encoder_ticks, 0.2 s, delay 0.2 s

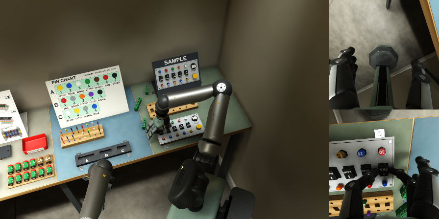R joints -1 120 -1 125 -67 23 90, 383 -437 899, 3 3 -100, 76 65 4, 22, tips 0 -21 144, 23 78 145, 0 18 146, -23 78 145. L joints 127 12 -112 102 -70 33 -92, 484 22 946, 0 0 -100, 0 -100 0, 126, tips 0 76 145, 23 -74 147, 0 -74 147, -23 -74 147. Torso joints 595. Base. Camera 4 425 2385, 23 -55 -80, -92 -38 0
2034,3416,2035,3473,1287,2308,3072,22,0,-21,144,23,78,145,0,18,146,-23,78,145,3498,2189,776,3206,1255,2425,1004,126,0,76,145,23,-74,147,0,-74,147,-23,-74,147,595,0,0,2048

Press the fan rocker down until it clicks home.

1993,3439,2093,3458,1297,2334,3096,23,0,-21,145,23,92,137,0,19,146,-23,92,137,3498,2189,776,3204,1255,2425,1003,126,0,76,145,23,-74,147,0,-74,147,-23,-74,147,595,0,0,2048
